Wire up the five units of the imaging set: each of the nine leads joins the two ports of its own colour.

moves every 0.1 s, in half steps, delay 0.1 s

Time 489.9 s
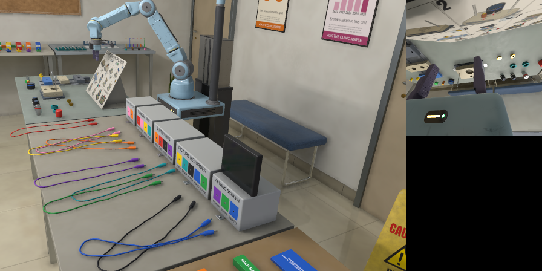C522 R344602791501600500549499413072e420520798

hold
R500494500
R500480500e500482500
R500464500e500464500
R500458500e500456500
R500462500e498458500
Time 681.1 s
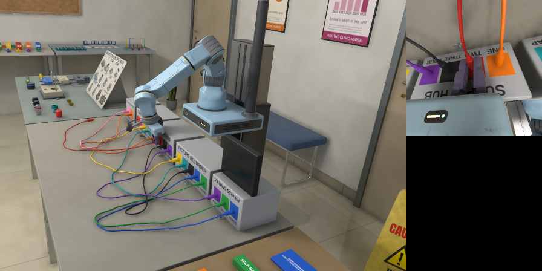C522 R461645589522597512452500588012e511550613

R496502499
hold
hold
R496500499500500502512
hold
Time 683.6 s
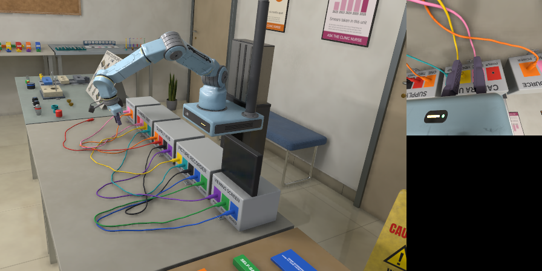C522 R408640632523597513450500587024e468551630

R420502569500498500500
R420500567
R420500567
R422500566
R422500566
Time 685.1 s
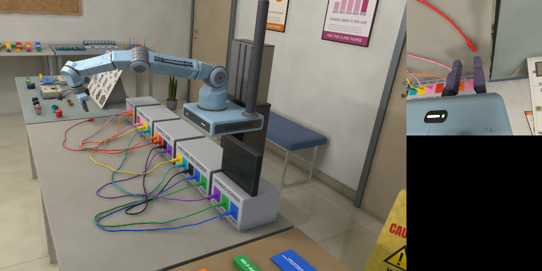C522 R362642671522597514449500586024e430574665

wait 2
R502508502500492500500
R504518503500484500500
R509528505500474500500
R509534507500468500500
R509538507500474500500
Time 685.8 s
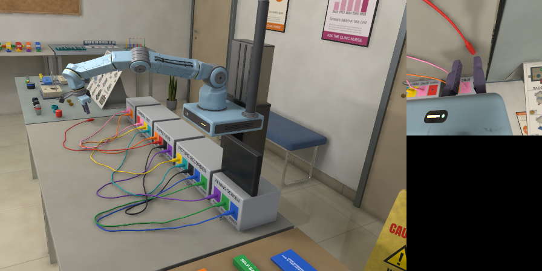C522 R364647672520597517436500577024e432573662

R509542505500480500500
R506534503
R502526502
R500514502
R500506502
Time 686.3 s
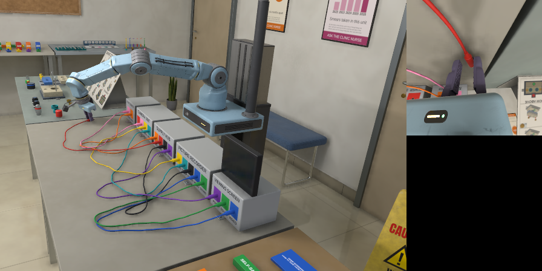C522 R365656673518597519428500569024e432576661

hold
hold
R500500500500500500476
hold
hold
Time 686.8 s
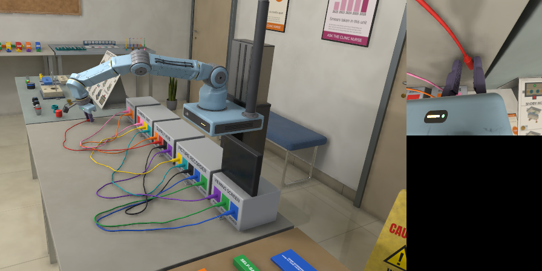C522 R365656673518597519428500569017e432576661

hold
hold
hold
hold
hold
R500490500
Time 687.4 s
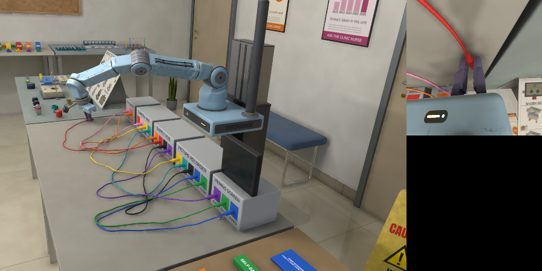C522 R365656673518597519428500569012e432576661

R500478500
R500458500
R502442500
R515440492500504500500
R530446484500506500500
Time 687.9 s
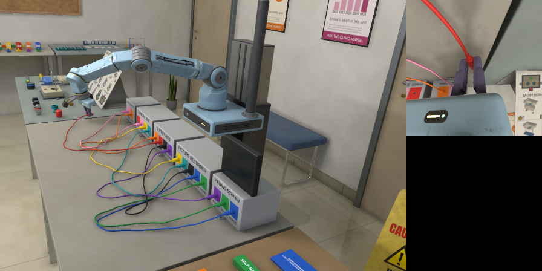C522 R366646673518597519428500569012e434567660

R555466471500510498500
R574486460500514498500
R587498453500516500500
R593500452500516500500
R593500452500516498500
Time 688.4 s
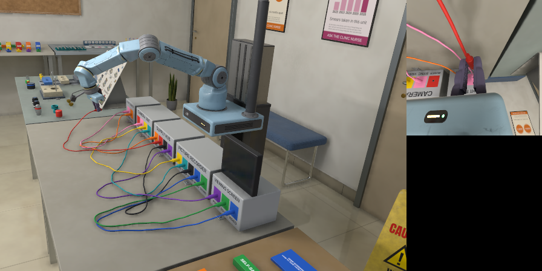C522 R384640663520597516437500577012e449553646

R591500452500516498500
R591500452502516500500
R593500452502514500500
R587502457500512498500
R582506465500510498500
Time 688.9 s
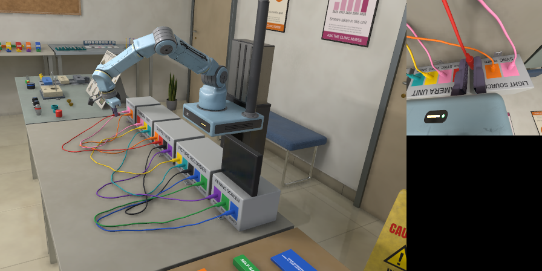C522 R409640650522597514448500586012e467544635

R564516482
R550526494500502500500
R529522502
R515514506
R506508503
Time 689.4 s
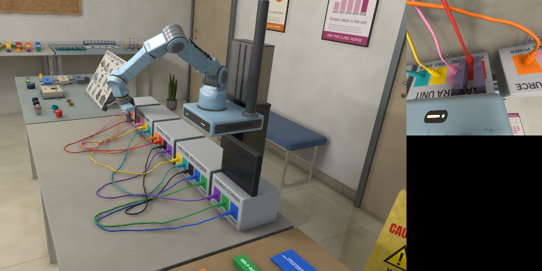C522 R423645647523597513452500588012e474543631

hold
hold
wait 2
R502500504
R507500507
R509500507
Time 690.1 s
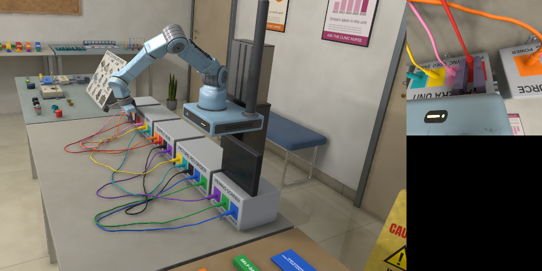C522 R424645648523597513452500588012e474542631

R511500507
R513500506
R511498507
R515500508
R520500512
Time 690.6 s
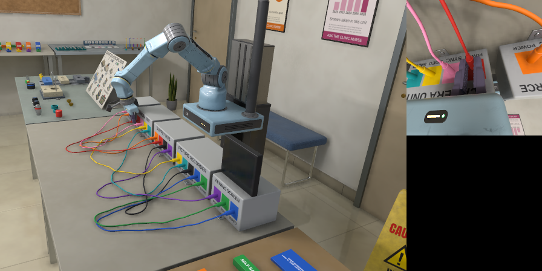C522 R426645649522597512452500588012e475541631

R520500512
R522500511
R517500510
hold
hold
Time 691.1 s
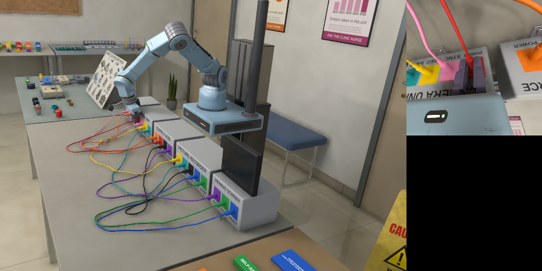C522 R428645650520597512452500588012e476540631

R509502505
R502502502
R500502500
R498500498
hold
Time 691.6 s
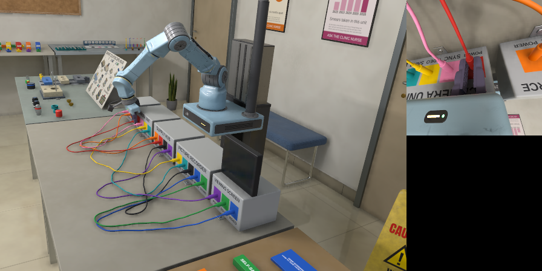C522 R428645650523597513452500587012e475541631

R496500499
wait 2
R496500499498500500512
hold
R498500498
hold
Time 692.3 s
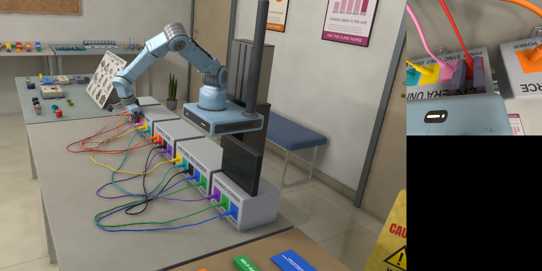C522 R427645650523597512452501587024e475541631

hold
hold
R498492498
R494480499
R487460496
R479446493500500500540
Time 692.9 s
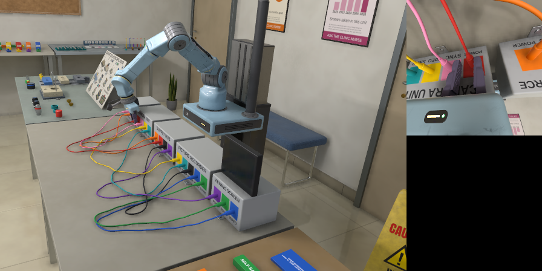C522 R426642650523597512452501587024e476538633

R466434484500500500540
R453426478502500500540
R450428474502500500539
R454434474
R461444479
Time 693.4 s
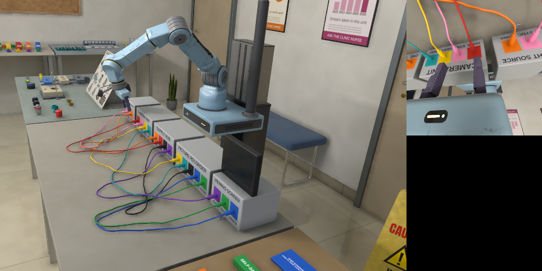C522 R415623644523596513451500587068e475534637

R470456486
R480470488
R489484493
R496492497
R498498498
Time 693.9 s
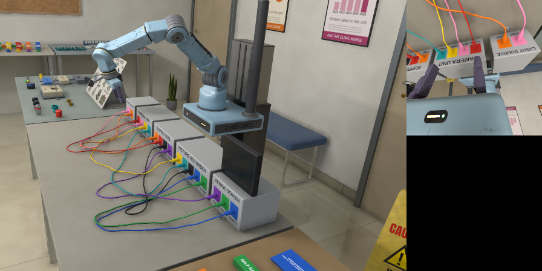C522 R409614641523596513451500587072e473533639

hold
hold
hold
R506508503500500500460
R513516508500500500460
R524528515500500502460
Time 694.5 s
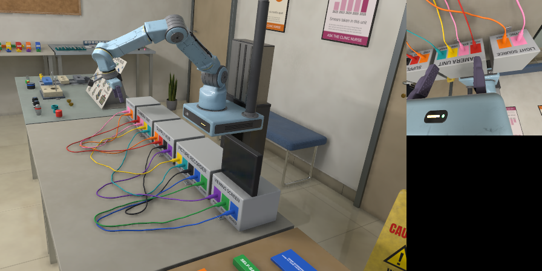C522 R410615641523596513451500587067e474533638

R537542520500500502463
R547554524
R550558526
R541554523
R531546518
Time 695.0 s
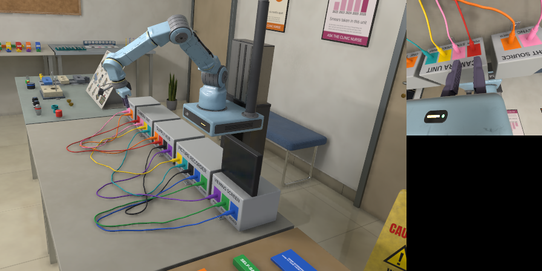C522 R421628647522597513452500587024e478534635

R515532510
R506520503
R502510500
hold
hold
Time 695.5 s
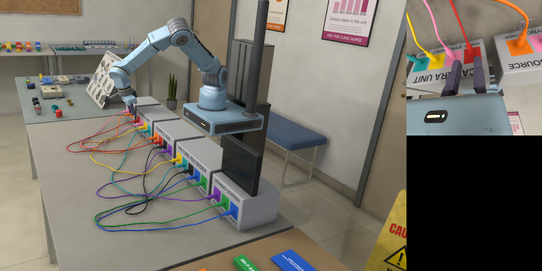C522 R424635649522597513451499587024e477536634

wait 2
R504506501
R506512503
R511522505
R513532508
R511536507
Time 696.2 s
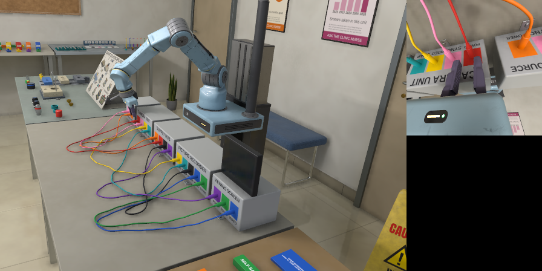C522 R426638650522597513451499587024e477537633

R506536503498498498500
R502526502
R500514500500500500500
R502506498
R501504496
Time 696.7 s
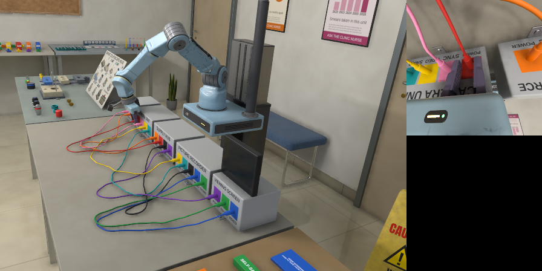C522 R427645651523597513451500587024e475541631

R502500498
hold
hold
R500500500500500500476
hold
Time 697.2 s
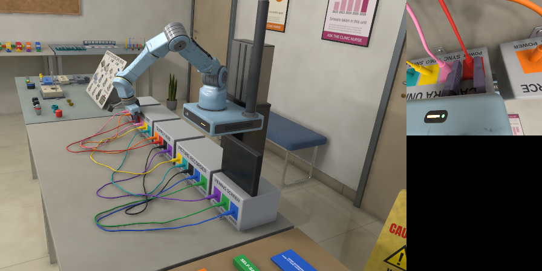C522 R428645650523597513451500587024e475541631

hold
hold
hold
hold
hold
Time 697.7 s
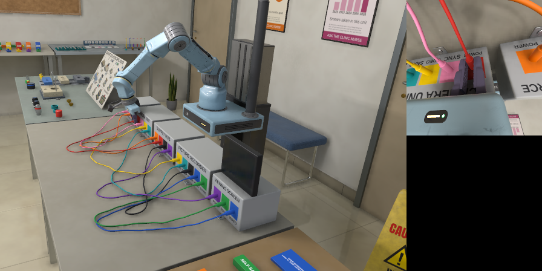C522 R428645650523597512451500587012e475541631

hold
R500500500
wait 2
R498500498
R494500497
R489500493
R483500490
R478500489
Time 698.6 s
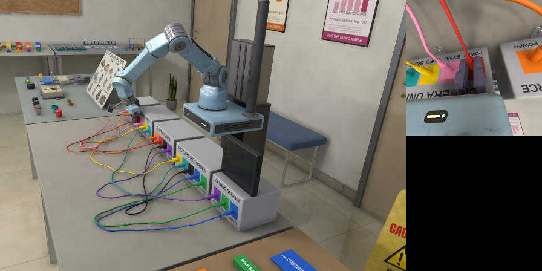C522 R427646650524596513451500587012e474542631

R480500488
hold
R500498498
hold
R500500500
hold
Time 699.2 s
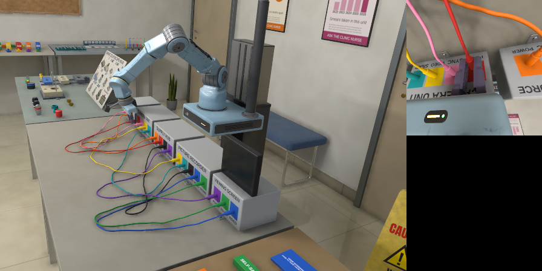C522 R424646648523597513451500587012e474542631

hold
R500500500498502502500
R500498502497502504500
R504498503
R509500505
R511500507500500502500
R513500508
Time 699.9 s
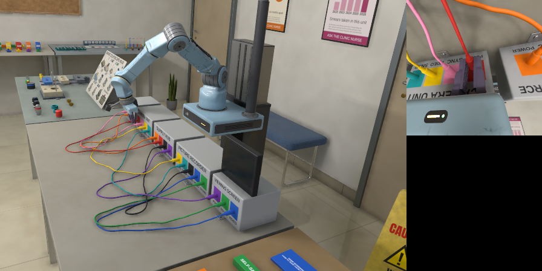C522 R426645649521597511452500588012e475541631

R515500508
R519500510
R522500511
R522502513
hold
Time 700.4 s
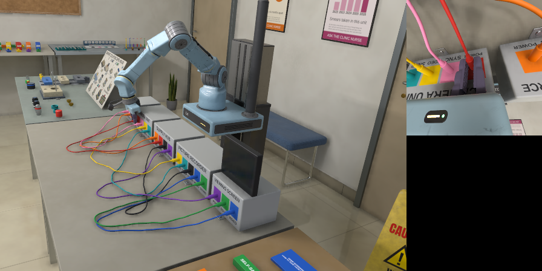C522 R428645650518598510452500588012e477539632

R517502510
hold
hold
R511502505
R504502501
R500500500
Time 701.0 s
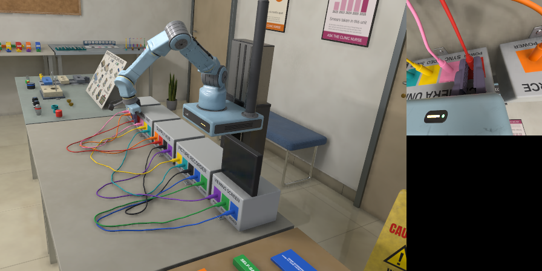C522 R428645650519598511452500588011e476539631

R498500500
R498500498
hold
hold
R498500498500500500512
hold
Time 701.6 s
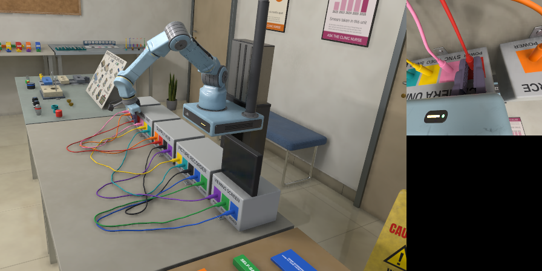C522 R428645650520597511451500587012e476540631

hold
hold
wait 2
R498492500
R494480499
R487462496
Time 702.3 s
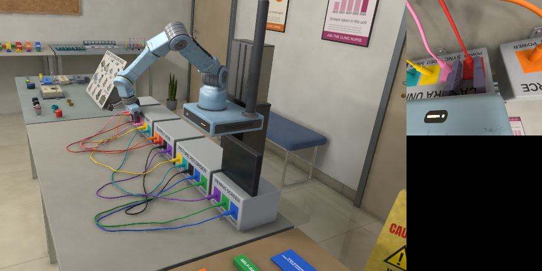C522 R427644650520597511452500587024e476539632

R479446493500500500540
R466432484500500500540
R455426478500500500540
R450428474500500500536
R452432474
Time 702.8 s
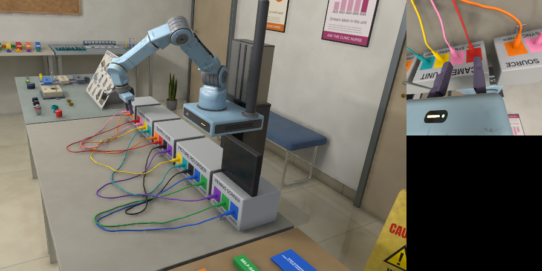C522 R418627646520597511452500587056e477533636

R461442479
R470456484
R480472488
R487484494
R496492497
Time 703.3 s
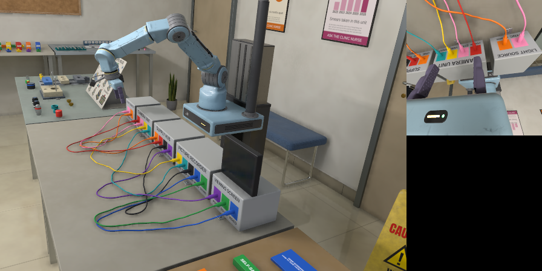C522 R410615641520597511452500587072e474532639

hold
hold
R500502500
hold
hold
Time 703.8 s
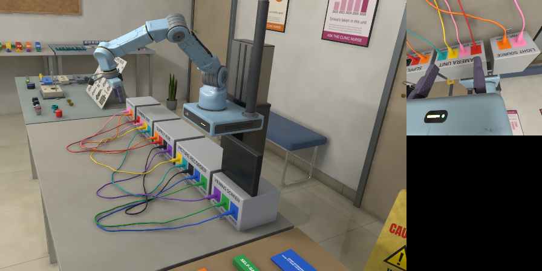C522 R409614641520597511451500587072e474532639

hold
hold
hold
hold
hold
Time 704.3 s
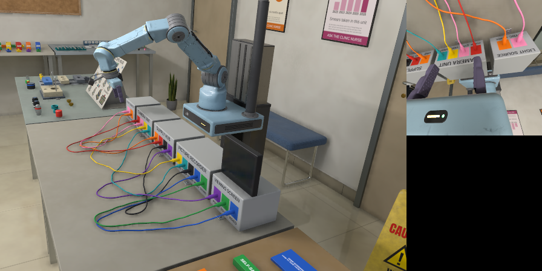C522 R409614641520597511451500587072e474532639

hold
hold
hold
hold
hold
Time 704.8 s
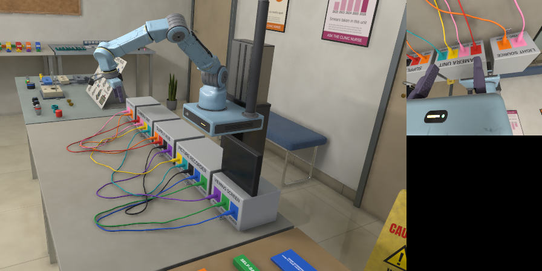C522 R409614641520597511451500587072e474532639

done
